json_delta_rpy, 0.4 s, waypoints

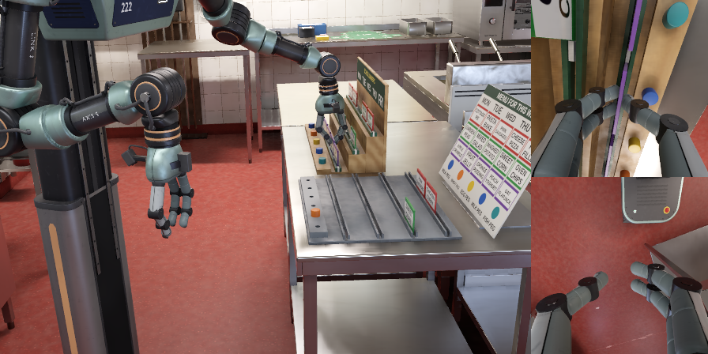R 277 -240 169, 0 0 -100, -2 100 0, 26, tips 0 -22 146, 12 21 147, -12 21 147. L 345 664 63, 7 4 -100, -89 -45 -8, 0, tips 0 9 145, 12 -7 147, -12 -9 147. Base. Camera 763 -1056 594, -33 88 -35, 94 34 -4

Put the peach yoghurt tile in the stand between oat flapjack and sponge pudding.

{"right": {"position": {"x": 0.1, "y": 0.3, "z": 0.1}, "rotation": {"roll": 0.1, "pitch": 0.0, "yaw": 0.0}, "grip": 0.20, "thumb": {"thumb_x": 0.0, "thumb_y": -0.5, "thumb_z": 0.6}, "index": {"index_x": 0.0, "index_y": 0.1, "index_z": -0.3}, "middle": {"middle_x": 0.0, "middle_y": 0.1, "middle_z": -0.3}}, "left": {"position": {"x": -0.5, "y": 1.0, "z": -1.6}, "rotation": {"roll": -0.1, "pitch": 0.1, "yaw": 1.3}, "grip": 0.05, "thumb": {"thumb_x": 0.0, "thumb_y": 4.1, "thumb_z": 0.2}, "index": {"index_x": 0.0, "index_y": -4.6, "index_z": 0.1}, "middle": {"middle_x": 0.0, "middle_y": -4.0, "middle_z": 0.2}}, "base": {"forward": 0.0, "left": 0.1, "turn_left": 0.0}}
